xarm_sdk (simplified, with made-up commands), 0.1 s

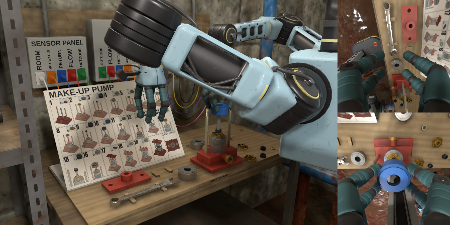R 377 -56 215, 0 0 -100, -24 -97 0, 39, tips 19 -27 130, 19 28 131, -19 28 131, -19 -29 131. L 423 212 236, 0 0 -100, 93 -37 0, 29, tips 19 23 131, 19 -23 131, -19 -23 131, -19 23 131. Base. Camera -110 757 464, 63 -73 -28, -76 -65 0
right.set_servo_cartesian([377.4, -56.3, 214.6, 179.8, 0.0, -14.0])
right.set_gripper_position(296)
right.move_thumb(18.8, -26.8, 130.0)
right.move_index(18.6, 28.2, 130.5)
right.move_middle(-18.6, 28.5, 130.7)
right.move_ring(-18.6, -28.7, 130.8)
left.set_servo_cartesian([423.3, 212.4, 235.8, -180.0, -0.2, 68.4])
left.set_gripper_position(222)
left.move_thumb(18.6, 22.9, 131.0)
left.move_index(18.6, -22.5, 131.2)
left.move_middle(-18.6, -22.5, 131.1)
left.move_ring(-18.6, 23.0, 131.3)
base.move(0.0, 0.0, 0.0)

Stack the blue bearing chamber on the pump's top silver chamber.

right.set_servo_cartesian([376.6, -56.4, 172.2, 179.9, 0.0, -14.0])
right.set_gripper_position(182)
right.move_thumb(18.6, -14.4, 126.4)
right.move_index(19.6, 6.3, 123.5)
right.move_middle(-17.6, 5.5, 122.8)
right.move_ring(-17.6, -4.7, 122.8)
left.set_servo_cartesian([423.1, 212.5, 235.8, -180.0, -0.3, 68.4])
left.set_gripper_position(224)
left.move_index(18.6, -23.1, 131.1)
left.move_middle(-18.6, -22.2, 130.5)
left.move_ring(-18.6, 23.3, 131.5)
base.move(-0.1, 0.0, 0.0)
